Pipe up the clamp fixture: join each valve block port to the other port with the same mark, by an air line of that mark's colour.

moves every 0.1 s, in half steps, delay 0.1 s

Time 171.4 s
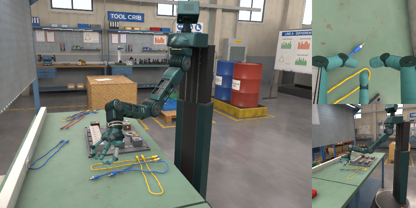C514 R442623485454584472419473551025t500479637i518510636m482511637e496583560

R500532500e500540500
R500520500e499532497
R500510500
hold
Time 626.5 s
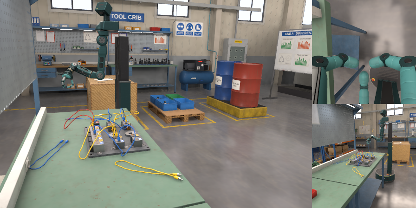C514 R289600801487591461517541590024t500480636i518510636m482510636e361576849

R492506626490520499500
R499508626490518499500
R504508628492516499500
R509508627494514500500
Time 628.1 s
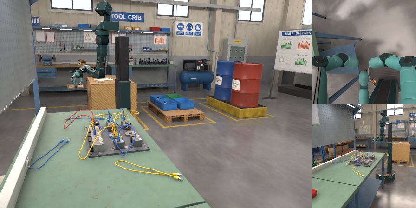C514 R289603864475584452539554574024t500480636i518510636m482510636e358575860

B482500477
R505498504 B478501472
B473501467
B469501463
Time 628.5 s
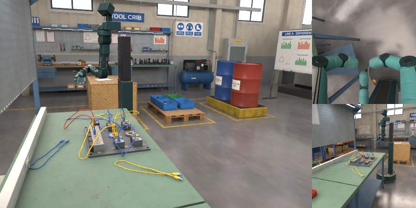C514 R297603873472584453543554572024t500480636i518510636m482510636e365575865

B465501457
R502500501500502500500 B461502451
B457502446
B454502443
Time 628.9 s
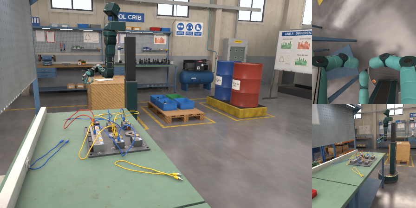C514 R314603890466584457553554565024t500480636i518510636m482510636e380575873

B450503439
B447503434
B444504431
R503498499 B442504428
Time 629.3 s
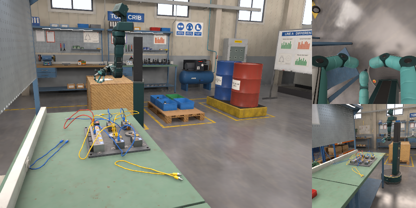C514 R342603910459584465564554554024t500480636i518510636m482510636e404575881

B439504426
B437505424
B435505420
B434505420
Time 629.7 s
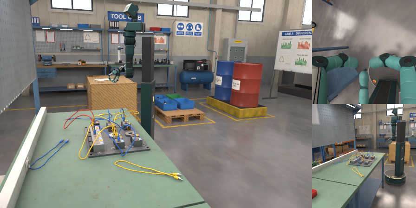C514 R380603927452584475575554538024t500480636i518510636m482510636e434575884

B433505419
B433506417
B432506416
B432506418
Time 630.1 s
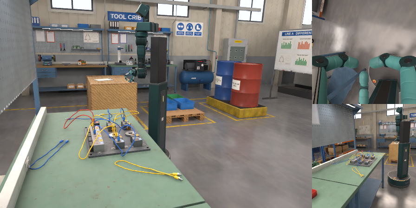C514 R427603935447584488582555517024t500480636i518510636m482510636e467575880

B432506418
B433506419
B434506420
B435506422
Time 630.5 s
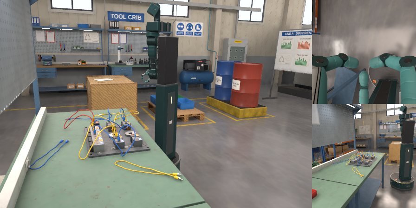C514 R474603931445584502584555496024t500480636i518510636m482510636e499575867

B436505423
B438505427
B441505428
B443505431
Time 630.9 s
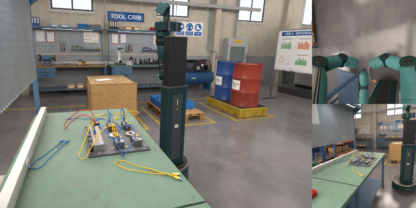C514 R516603916448584515580555476024t500480636i518510636m482510636e525575848

B446504436
B449504440
B452504443
B455503449
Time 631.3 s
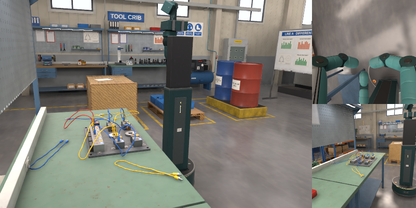C514 R549603895452584526573555459024t500480636i518510636m482510636e543575826

R497500501 B459503456
B464502460
B467502465
B472501471
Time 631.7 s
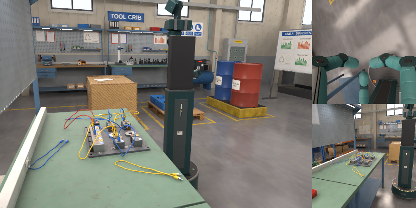C514 R570603874457584534565555448024t500480636i518510636m482510636e553575808

B476501476
B480501481
R497500503 B485501486
B490501491
